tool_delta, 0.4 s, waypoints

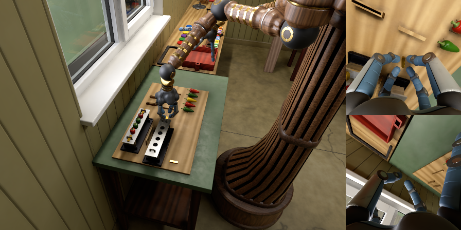R 166 728 1482, -52 83 20, -40 -3 -92, 16, tips 0 -18 179, 146 0 157, 0 18 179, -146 0 157. L -15 928 1037, 0 100 2, 60 -2 80, 32, tips 0 26 179, 26 0 179, 0 -26 179, -26 0 178. Camera 981, 1 67 74, 100 -2 0

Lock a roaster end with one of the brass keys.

R500500500500500500499t500500500i500500500m500500500r500500500 L494494499502498500499t500499500i499500500r500500500
